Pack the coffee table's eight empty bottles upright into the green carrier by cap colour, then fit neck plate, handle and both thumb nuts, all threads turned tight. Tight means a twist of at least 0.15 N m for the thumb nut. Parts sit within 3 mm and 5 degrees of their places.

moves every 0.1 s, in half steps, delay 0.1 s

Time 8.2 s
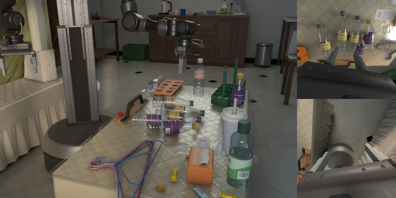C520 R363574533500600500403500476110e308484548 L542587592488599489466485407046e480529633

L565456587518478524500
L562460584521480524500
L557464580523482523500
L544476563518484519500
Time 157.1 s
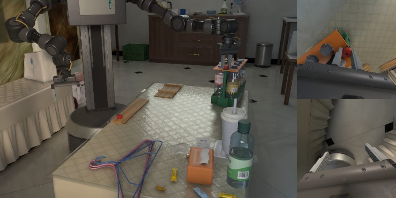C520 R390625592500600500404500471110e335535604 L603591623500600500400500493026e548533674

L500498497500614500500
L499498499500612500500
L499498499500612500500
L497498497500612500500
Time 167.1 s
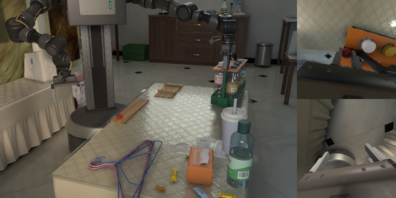C520 R390625592500600500404500471110e335535604 L603591622500600500552500586027e554519673

L500496500500528500500
hold
hold
hold
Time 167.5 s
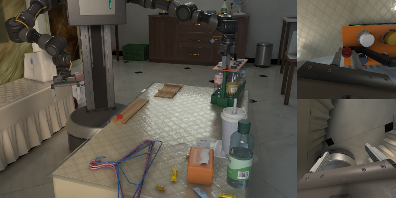C520 R390625592500600500404500471110e335535604 L603591622500600500568500573027e554519673

hold
L499498501500530500500
L499498501500554500500
L500498503500544500500
hold
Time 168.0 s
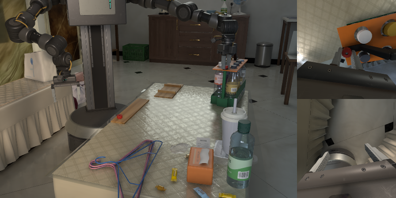C520 R390625592500600500404500471110e335535604 L603591622500600500584500554027e554518673

hold
hold
L500498503500500500521
hold
hold
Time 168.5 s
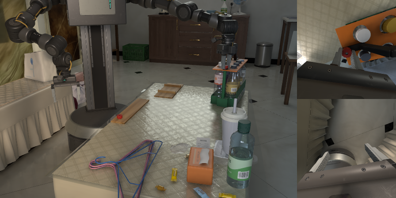C520 R390625592500600500404500471110e335535604 L603591622500600500585500553035e554518673

hold
hold
hold
hold
Le503484497
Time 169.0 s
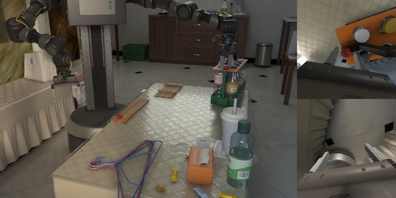C520 R390625592500600500404500471110e335535604 L603591623500600500585500553047e554518673

Le504472493
L500488497500496500500
L497466495499490499500e504488501
L493452486498480496500
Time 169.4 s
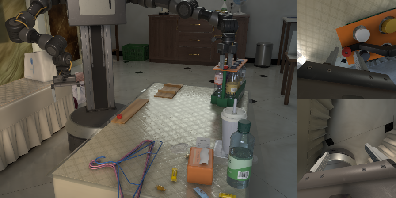C520 R390625592500600500404500471110e335535604 L603588622500600500583500556047e555514672

L486452474497472495500
L473462458494466495500
L464480447494464498500
L455498442494462498500
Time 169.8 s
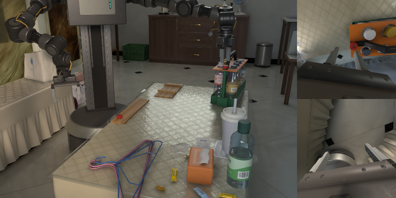C520 R390625592500600500404500471110e335535604 L598580614505600497568499573047e553513669

L445512438494460498500
L438520440494460500500
L431526439494460500500
L426530442494462500500
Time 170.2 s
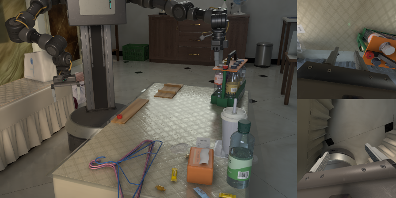C520 R390625592500600500404500471110e335535604 L585584601507600494544502590047e545519663

L419532444494462500500
L415534449494460500500
L412534452496460502500
L409534455496462502500
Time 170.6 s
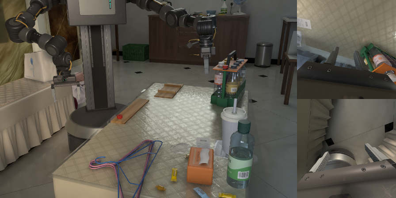C520 R390625592500600500404500471110e335535604 L567591590508599493516506599047e535529657

L405532459496462502500
L403532462496462504500e435552486
L400532465496460504500e434550487
L399530469497460503500
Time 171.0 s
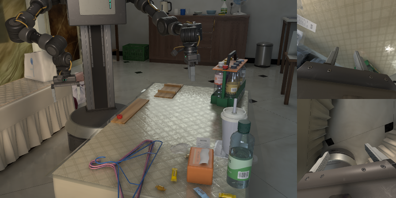C520 R390625592500600500404500471110e335535604 L546598582508599493487508599047e521540654

L393528473497462503500
L394524475497462503500
L394524481497462503500
L394522484499462504500
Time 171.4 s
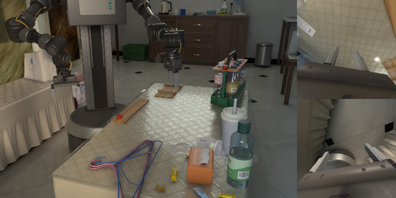C520 R390625592500600500404500471110e335535604 L523604577508599493459510591047e507548653

L392522487498462506500
L395518489499462504500
L393518494499462504500
L395516495500460506500
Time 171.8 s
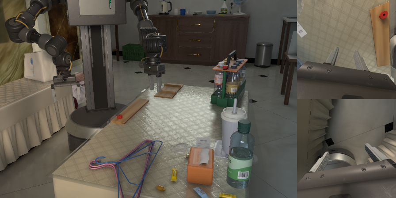C520 R390625592500600500404500471110e335535604 L500608574506600494435509575047e494553652

L399514499500462506500
L401514503502462504500
L404514506502462504500
L408512504502462504500
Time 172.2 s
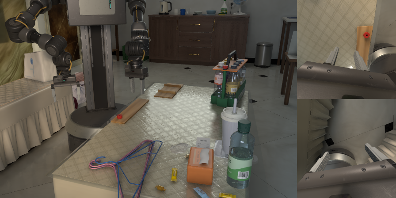C520 R390625592500600500404500471110e335535604 L481611575505600497417506556047e485555653

L414514507502462504500
L425514509502462504500
L438518509502462504500
L454518507502466504500
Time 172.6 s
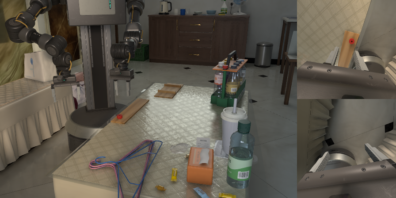C520 R390625592500600500404500471110e335535604 L464614577502600499405503530047e474556653

L473518506502474504500
L489514504500484503500
hold
L500500500500498500500
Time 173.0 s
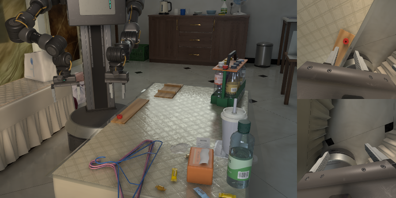C520 R390625592500600500404500471110e335535604 L459618578500600500401500514047e470556654

hold
hold
R500504500 L500504500
R500516500e500516500 L500516500e499514499
R500532500e500532500 L500532500e499532499
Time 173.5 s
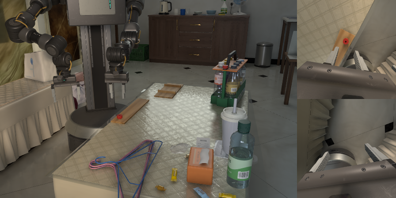C520 R390626592500600500404500471110e335537604 L459618578500600500401500513047e470557654

R500546500e500544500 L500546500e500542500
R500550500e501546501 L500550500e501540499
R501546501e501544501 L500546500e501538499
R501538501e500538500 L500538500e499540499
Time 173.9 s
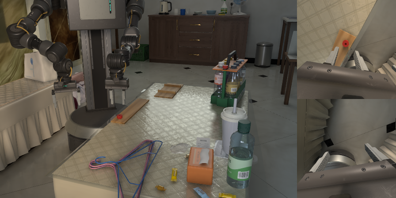C520 R390635592500600500404500471110e335544604 L459627578500600500401500513047e470563654

R500524500e498532496 L500524500e499542501
L500510500e499526501
hold
hold
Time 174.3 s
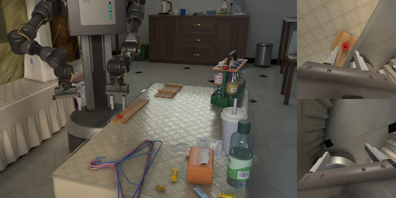C520 R390640592500600500404500471110e334550604 L459632577500600500401500513047e470571654

hold
R500502500
L500508500
L500524500
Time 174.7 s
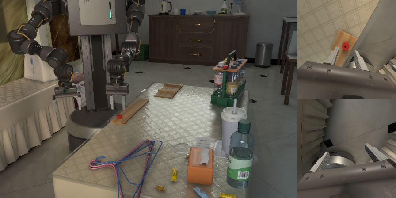C520 R390640592500600500404500471110e335550604 L459632577500600500401500513047e470571654

L500540500
L500548500
L500544500
L500532500
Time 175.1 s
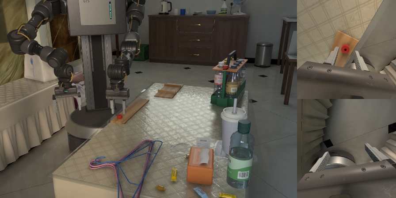C520 R390640592500600500404500471110e335550604 L459640577500600500401500513047e470569652

L500520500
L499510501
hold
hold
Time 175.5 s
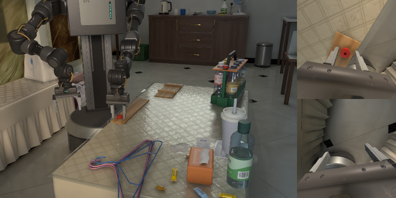C520 R390640592500600500404500471110e335550604 L459645577500600500401500513047e470567651

L500500500501500501474
hold
hold
hold
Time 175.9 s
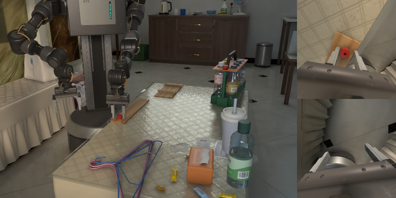C520 R390640592500600500404500471110e335550604 L458645577500600501401500513035e470566650

hold
hold
L501492499499498499495
L504476498497496500500
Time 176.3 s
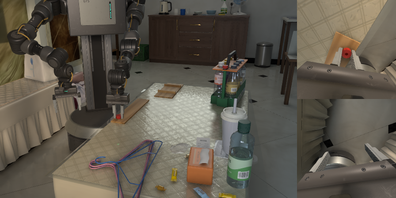C520 R390640592500600500404500471110e335550604 L459644577500600500401500513026e470567651

L514462499497492500500
L534458498497482497500
L558458495494472495500
L580458494491466495500
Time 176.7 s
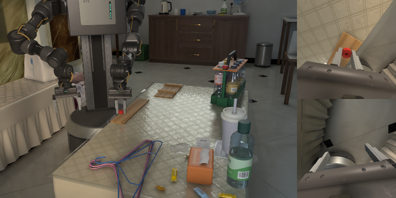C520 R390640592500600500404500471110e335550604 L465636577502600497400502500026e473572655

L596454494490464496500
L603454498490462496500
L605456499490462496500
L605458502490464496500
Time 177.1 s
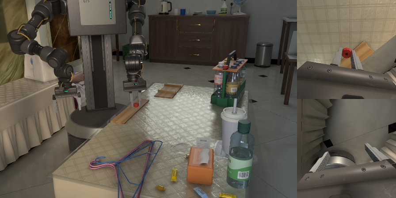C520 R390640592500600500404500471110e335550604 L484627576505599491403503476026e480575658

L606456503490462496500
L607458506491462498500
L607458506491464498500
L607458509490464499500
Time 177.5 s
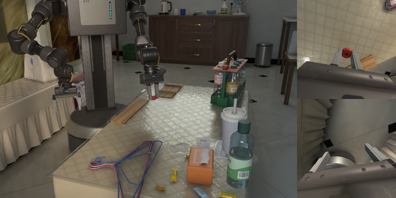C520 R390640592500600500404500471110e335550604 L507618576510599486413502450026e491576660

L606458513490464499500
L606458516489464501500
L605460518489462501500
L602460521489462501500
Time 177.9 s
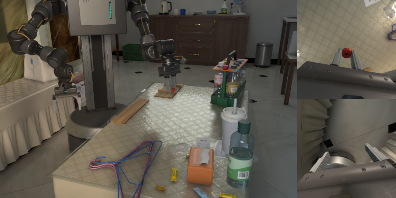C520 R390640592500600500404500471110e335550604 L532608580514597481432496426026e503574662

L603460522489464501500
L604460525490464502500
L602460529490462502500
L600460532489462504500
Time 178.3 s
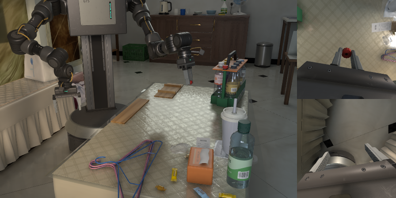C520 R390640592500600500404500471110e335550604 L554599585519596478455488411026e513571663

L596462534489464504500
L597460538490464505500
L595462541490464505500
L592462544490464505500
